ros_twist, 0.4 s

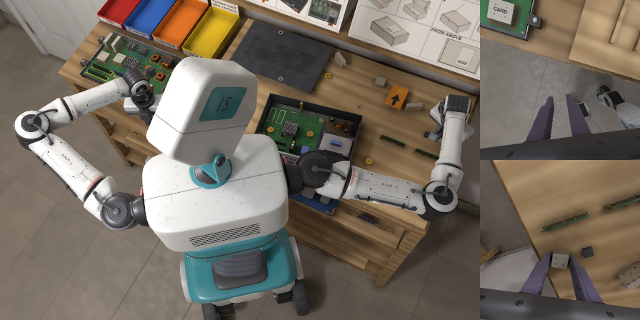R 200 -729 28, 8 -20 -98, 92 40 0, 42. L 421 170 107, -1 0 -100, -25 -97 0, 26. Base. Camera -433 -78 1448, 45 1 -89, -18 -98 -10

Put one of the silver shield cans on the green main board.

right_twist: {linear: {x: 0.001, y: 0.001, z: 0.001}, angular: {x: 0.00, y: 0.00, z: 0.00}}
right_gripper: {position: 0.001}
left_twist: {linear: {x: 0.000, y: 0.000, z: 0.000}, angular: {x: 0.00, y: 0.00, z: 0.00}}
left_gripper: {position: 0.026}
cmd_vel: {linear: {x: 0.000, y: 0.000}, angular: {z: 0.000}}
